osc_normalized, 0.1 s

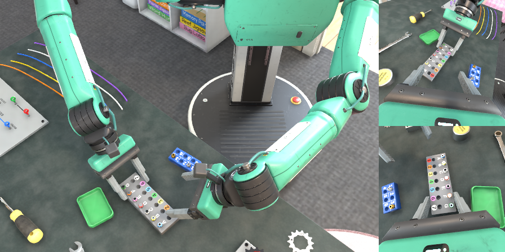R 624 -395 20, 41 42 -81, 71 -70 -1, 60. L 674 -274 77, -24 -73 -64, -95 32 -1, 89. Camera 1071 -228 861, -60 -3 -80, -2 100 -2

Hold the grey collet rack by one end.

[0.000, 0.000, 0.000, 0.000, 0.000, 0.000, 0.21, 0.000, 0.000, 0.000, 0.000, 0.000, 0.000, -0.62]
